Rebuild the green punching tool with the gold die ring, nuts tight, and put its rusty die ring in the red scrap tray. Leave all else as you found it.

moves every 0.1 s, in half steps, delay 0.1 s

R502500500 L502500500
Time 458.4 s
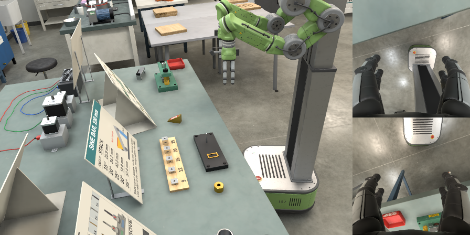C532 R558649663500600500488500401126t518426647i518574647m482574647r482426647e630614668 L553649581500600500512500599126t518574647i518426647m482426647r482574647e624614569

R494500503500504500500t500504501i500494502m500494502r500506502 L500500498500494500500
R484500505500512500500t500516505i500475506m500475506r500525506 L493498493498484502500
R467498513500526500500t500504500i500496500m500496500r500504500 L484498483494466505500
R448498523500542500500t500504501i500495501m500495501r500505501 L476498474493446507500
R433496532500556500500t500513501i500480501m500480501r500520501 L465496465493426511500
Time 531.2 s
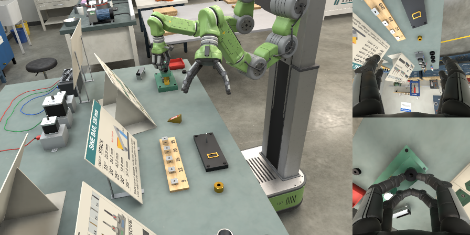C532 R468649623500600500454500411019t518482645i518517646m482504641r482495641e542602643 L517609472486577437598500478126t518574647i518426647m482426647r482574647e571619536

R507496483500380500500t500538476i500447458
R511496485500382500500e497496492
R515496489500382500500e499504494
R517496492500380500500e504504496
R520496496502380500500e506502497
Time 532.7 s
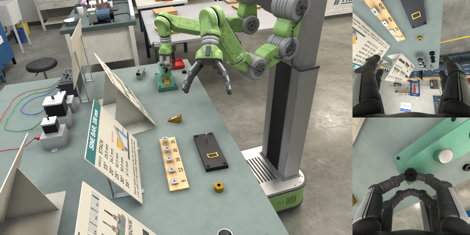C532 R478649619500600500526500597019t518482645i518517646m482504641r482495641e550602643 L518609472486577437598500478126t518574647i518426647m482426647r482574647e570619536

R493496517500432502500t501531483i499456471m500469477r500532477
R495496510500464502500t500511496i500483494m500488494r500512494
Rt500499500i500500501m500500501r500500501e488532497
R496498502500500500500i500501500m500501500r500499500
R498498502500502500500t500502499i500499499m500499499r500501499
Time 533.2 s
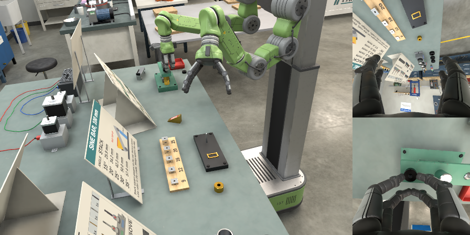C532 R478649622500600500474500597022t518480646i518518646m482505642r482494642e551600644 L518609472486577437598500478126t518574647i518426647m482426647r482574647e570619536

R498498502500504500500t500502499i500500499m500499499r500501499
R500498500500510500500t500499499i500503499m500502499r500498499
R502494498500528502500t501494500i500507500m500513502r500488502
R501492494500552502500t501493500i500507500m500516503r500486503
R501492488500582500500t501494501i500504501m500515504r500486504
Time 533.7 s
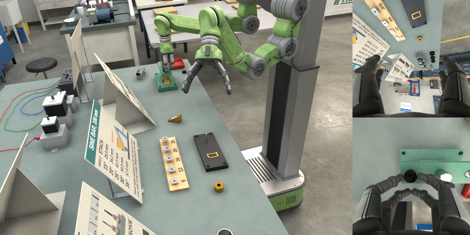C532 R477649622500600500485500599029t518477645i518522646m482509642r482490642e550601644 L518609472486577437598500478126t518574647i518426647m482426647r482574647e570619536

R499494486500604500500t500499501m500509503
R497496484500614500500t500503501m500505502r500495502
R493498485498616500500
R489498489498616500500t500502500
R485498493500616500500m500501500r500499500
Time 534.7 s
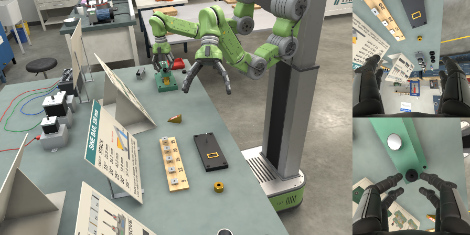C532 R471648617500600500594500467035t518475646i518526647m482525647r482475647e542607640 L518609472486577437598500478126t518574647i518426647m482426647r482574647e571619536

R489498515500616502500e488500503 Le498496500
R494498519498618500500e490504505 Le500496500
R498498518498618500500e495502507
R500498518500616500500e501498506
R504500520500616500500e503500506
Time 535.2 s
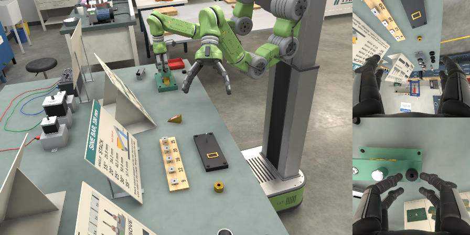C532 R468648620500600500512500401035t518475646i518526647m482525647r482475647e540607641 L518609472486577437598500478126t518574647i518426647m482426647r482574647e571619537

R508498519500616500500e505502508
R514498517500616500500e509502507
R515500515500618500500e509502507
R517500511500618500500e512500505 Le496502496
R519502506500616500500e514500505
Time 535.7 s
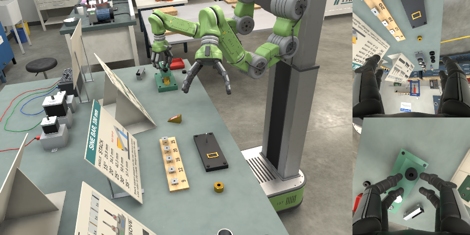C532 R470648625500600500417500445035t518475646i518526647m482525647r482475647e542608644 L518609472486577437598500478126t518574647i518426647m482426647r482574647e571619537

R520504504500612500500i500499500r500501500e514506503
R516504501500592500500t500505499i500492498m500493498r500507498
R512504499500566500500t500502500i500498500m500498500r500502500
R508502499500536500500t500507500i500495500m500493500r500504500
Rt500499501i500497501m500497501r500503501
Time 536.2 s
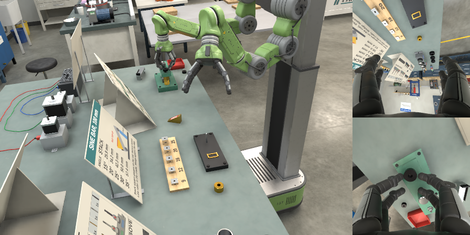C532 R474649625500600500405500532028t518477646i518522646m482522646r482479646e546610644 L518609472486577437598500478126t518574647i518426647m482426647r482574647e571619536

Ri500496500m500496500r500504500
Ri500495500m500496500r500505500
Rt500504499i500496499m500496499r500504499
Rt500521492i500473488m500475488r500525488
Rt500535481i500456470m500458471r500542471
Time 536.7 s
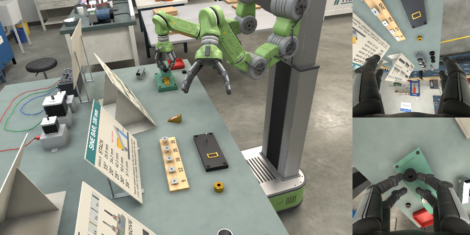C532 R474649625500600500407500537025t518477647i518519647m482517646r482483646e546610644 L518609472486577437598500478126t518574647i518426647m482426647r482574647e571619536

Rt500541474i500448457m500455462r500545462
Rm500463469r500537469
Ri500448457m500462469r500538469
Rt500540475
hold
R500496502498496500500t500538477i500450461m500465472r500536472
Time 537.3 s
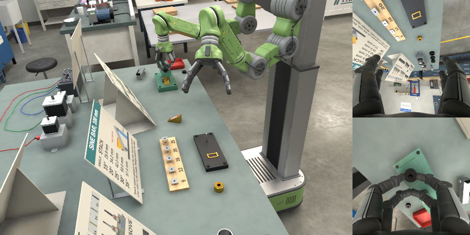C532 R475649625500600500407500537020t518481645i518517646m482504640r482495640e546611644 L518609472486577437598500478126t518574647i518426647m482426647r482574647e571619536

R496496502500476500500t500533482i500455470m500470479r500530479
R492496503500450500500t500528487i500461478m500476486r500524486
R488496503500418500500t500525489i500465481m500480489r500521489
R486498501498394500500t500523490i500468483m500482490r500518490
R486498497498384500500t500521491i500470485m500484491r500517491
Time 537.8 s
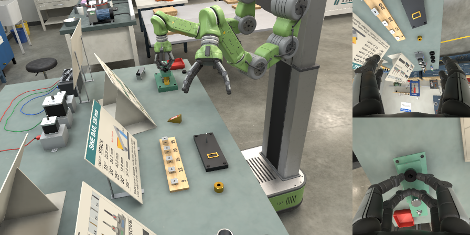C532 R472649626500600500401500490020t518481646i518517646m482505641r482495642e545608644 L518609472486577437598500478126t518574647i518426647m482426647r482574647e571619536

R485498493500382500500t500520492i500471486m500485492r500515492e490468495 Le498502500
R489498491500382502500t500519493i500472487m500486493r500514493
R493498489500382502500t500518493i500473488m500487494
R497498486500382500500i500473488m500488494r500513494
R501498484500382500500i500473488r500512494
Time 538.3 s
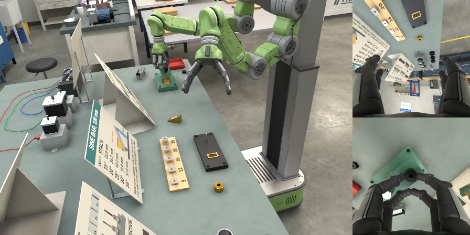C532 R468649622500600500465500406021t519481646i518518647m482505642r482494642e542601643 L518609472486577437598500478126t518574647i518426647m482426647r482574647e571619536

R505498486500382500500e495494492
R507498487500382500500t500516494i500474488m500488494e497502492
R511498489500382500500e501504494
R515498491502382500500m500489494e506504495
R518500494502382500500e508506495
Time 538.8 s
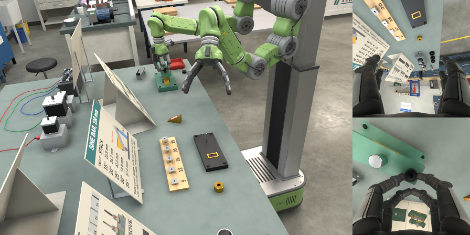C532 R469649617500600499569500428021t519481646i518519647m482505642r482494642e542600641 L518610471486577437598500478126t518574647i518426647m482426647r482574647e571619536

R518500498500382500500e510506499
R520498502500382500500e512506501
R521498506500382500500e512508503
R517500511500382500500e512508505
R515500515500382502500e510510505
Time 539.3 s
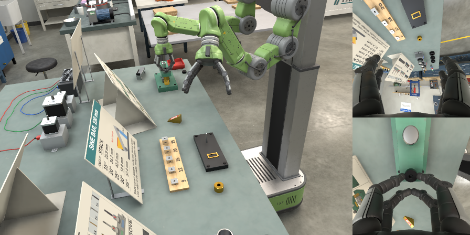C532 R475649616500600499595500530021t518481646i518518647m482505642r482494642e546601641 L518609472486577437598500478126t518574647i518426647m482426647r482574647e571619536

R514498519502382502500e510516505 Le498498498
R512500521502382500500e507516505 Le498496500
R506500522500382500500e505510508 Le500496500
R504500522500388500500e503502508
R502500520500408500500e500504504 Le500498500
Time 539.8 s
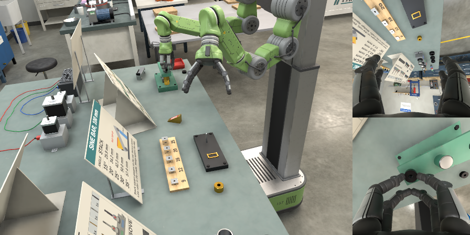C532 R478649620500600499515501599021t518481646i518518646m482505642r482494642e549605643 L518609472486577437598500478126t518574647i518426647m482426647r482574647e571619536

R499500514502434500500e498500502
R499498508502464500500e498496500
hold
R500494502
R500490502
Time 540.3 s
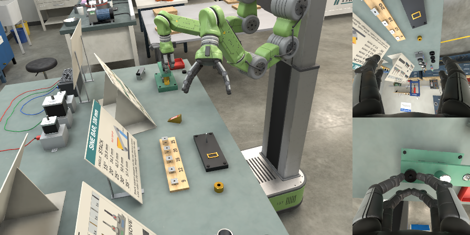C532 R477649622500600500473500596021t518480647i518518646m482505642r482494642e549604644 L518609472486577437598500478126t518574647i518426647m482426647r482574647e571619537

hold
hold
hold
R504498502
hold
hold
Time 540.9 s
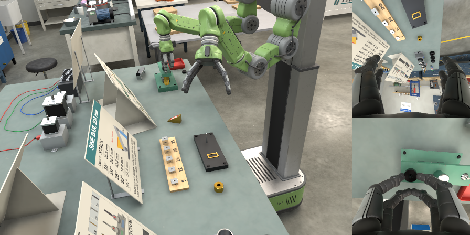C532 R477648622500600500474500596021t518480647i518518646m482505642r482494642e549604644 L518609472486577437598500478126t518574647i518426647m482426647r482574647e571619536

hold
R502500502
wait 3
R504488502500502500500
R506480501500510500500e498500500 Le498498500
R512484505498528500500e502510502 Le498496500
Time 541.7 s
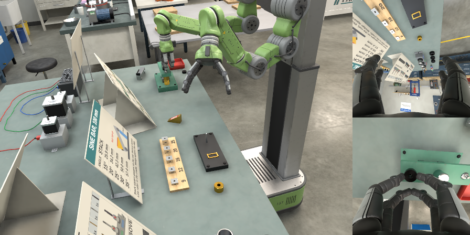C532 R477647622500600500474500597021t518480647i518518646m482505642r482494642e549603644 L518609472486577437598500478126t518574647i518426647m482426647r482574647e571619536

R519490508498546500500
R525494512500568500500
R529496515502584500500
R532498517500594500500
R530500519500596500500
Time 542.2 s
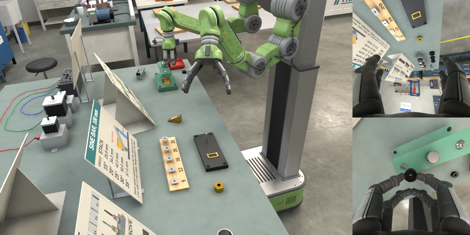C532 R483644625500600500525500597021t518480647i518518646m482505642r482494642e553607645 L518609472486577437598500478126t518574647i518426647m482426647r482574647e571619537

R526500520500596498500
R522500522500598498500
R520500524500598498500
R521500528500596500500
R521500530500596500500
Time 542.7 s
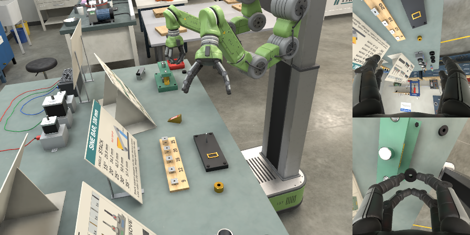C532 R489645630500600500592500538021t518480647i518518646m482505642r482494642e559610648 L518609472486577437598500478126t518574647i518426647m482426647r482574647e571619537

R521506532500598498500
R521520536500598498500e507498505 Le494504497
R521540536500596498500
R519564536500586500500
R519584532502572500500
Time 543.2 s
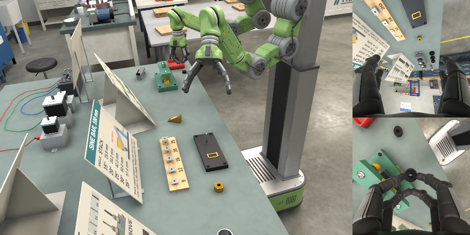C532 R494649639500600499586500449021t518480647i518518646m482505642r482494642e566614651 L518609472486577437598500478126t518574647i518426647m482426647r482574647e571619536

R514590523502550500500e527550506
R507586513500530500500
R505570506500514500500
R502550502
R502532500500500502500
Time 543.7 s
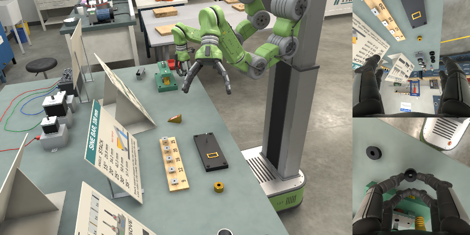C532 R497672644501600500558500418021t519480647i518518646m482505642r482494642e571629653 L518609472486577437598500478126t518574647i518426647m482426647r482574647e571619536

R502518500
hold
R502500502t500513495i501480492m500492496r500509496
R502500502t500504499i500493498m500497499r500503499
Rt500499500i500501500m500501500r500499500
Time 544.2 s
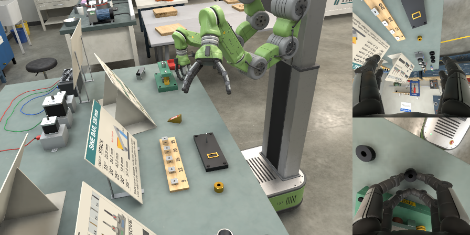C532 R497677644500600500558500418023t518480647i518518647m482506643r482494643e572631653 L518609472486577437598500478126t518574647i518426647m482426647r482574647e571619536

Rt500499500i500501500m500501500r500499500
Rt500498500i500502500m500502500r500498500
Rt500498500i500502500m500502500r500498500
Rt500495500i500505500m500508501r500492501
Rt500493500i500508500m500514503r500486503
Rt500493499i500508500m500514503r500486503
Rt500497500i500507500m500511503r500489503
Rt500501500r500494501
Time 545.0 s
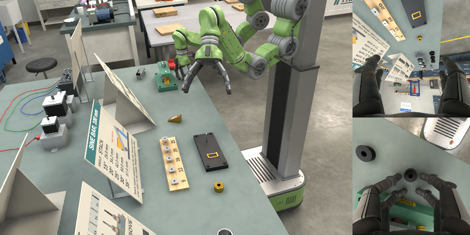C532 R497677644500600500558500418039t519471647i518526646m482519645r482481645e572631653 L518609472486577437598500478126t518574647i518426647m482426647r482574647e571619536

Rt500504500m500504501
Rt500503500i500501500r500498500
Ri500499500
Ri500497500m500502500
R502498500
R502486500i500497500m500502500
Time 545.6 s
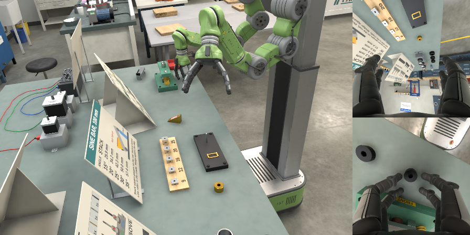C532 R497677644500600500558500418038t519474647i518528646m482525646r482474646e572631653 L518609472486577437598500478126t518574647i518426647m482426647r482574647e571619536

R502470502m500501500
R502446502
R500422500t500497500i500502500m500502500r500497500
R494404499500490500500i500503500
R484394497500478500500m500502500r500497500
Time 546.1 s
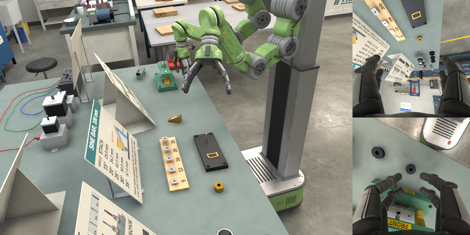C532 R497663644499600500559500419038t519472647i518527646m482528647r482473646e571626653 L518609472486577437598500478126t518574647i518426647m482426647r482574647e571619536

R467402493500460498500t500497500i500504500m500504500r500496500
R449418488500440498500m500503500
R439442487500426500500t500495500i500505500m500505500r500495500
R434466486500420502500t500498500i500503500m500502500r500497500
R434486486500418502500t500495500i500506500m500506500r500494500
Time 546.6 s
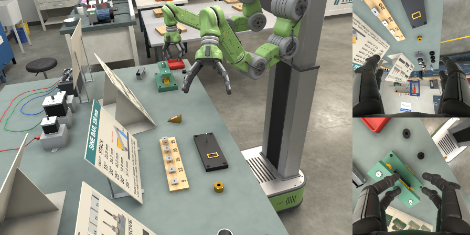C532 R484642641500600500591500458049t518467647i518532646m482532647r482468646e558607651 L518609472486577437598500478126t518574647i518426647m482426647r482574647e571619536

R439494487500422502500t500498500i500503500m500503500r500497500
R453498490500438502500t500494500i500506500m500507500r500494500
R467502493500456502500t500497500i500502500m500502500r500498500
R482516496498474502500t500495500i500505500m500505500r500495500
R494532499498490502500
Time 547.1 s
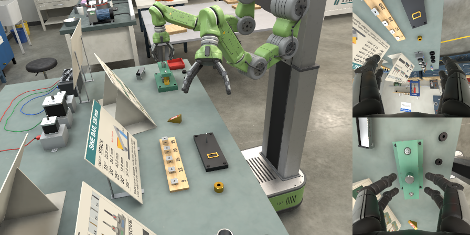C532 R470641638501600500599499515060t519462647i518538646m482538647r482462646e544600649 L518609472486577437598500478126t518574647i518426647m482426647r482574647e571619536

R502550502
R502560502500500502500
R502548502
R502530500
R502514500
